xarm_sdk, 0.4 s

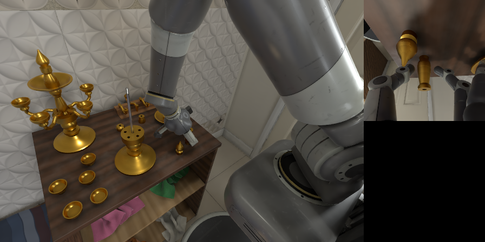R 452 18 45, -1 -49 -87, 99 -10 4, 44, tips 0 -35 176, 30 122 159, 0 33 178, -30 125 157. Base. Camera 57 399 571, 59 -50 -63, -59 -80 8
arm.set_servo_cartesian([451.7, 18.4, 44.5, 177.3, 29.2, 83.0])
arm.set_gripper_position(248)
arm.move_thumb(0.0, -34.9, 176.1)
arm.move_index(30.3, 122.0, 159.4)
arm.move_middle(0.0, 32.9, 178.0)
arm.move_ring(-30.3, 125.0, 156.7)
base.move(0.0, 0.0, 0.0)

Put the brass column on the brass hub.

arm.set_servo_cartesian([451.7, 18.4, 44.9, 177.3, 29.1, 82.9])
arm.set_gripper_position(167)
arm.move_thumb(0.0, -25.9, 176.1)
arm.move_index(30.3, 124.8, 156.8)
arm.move_middle(0.0, 25.2, 178.0)
arm.move_ring(-30.3, 125.0, 156.8)
base.move(0.1, 0.0, 0.0)
